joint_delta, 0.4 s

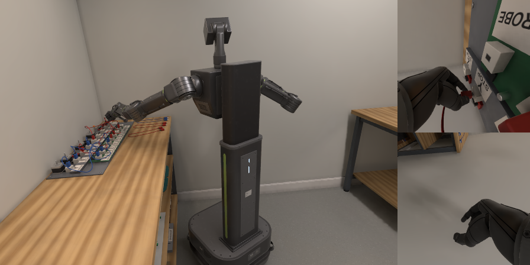R joints -49 38 61 133 68 -48 -58, 343 -498 137, 52 -52 -68, 78 61 12, 17, tips 13 19 104, 13 60 105, 5 36 62, -8 34 55, -18 33 50. L joints 57 38 -52 49 18 -32 -10, 730 461 48, 34 68 -65, -92 39 -8, 1, tips 8 -31 103, 13 -50 105, 6 -38 53, -9 -36 47, -19 -35 43. Torso joints 687. Base. Camera -917 775 526, 78 -51 -36, -56 -83 -6

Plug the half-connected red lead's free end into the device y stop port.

R501502500502497498505499t500500500i500500500m500500500r500500500l501500499 L500496497482507509494499t509471484i507533481m500501500r500500500l500500500 B500500500
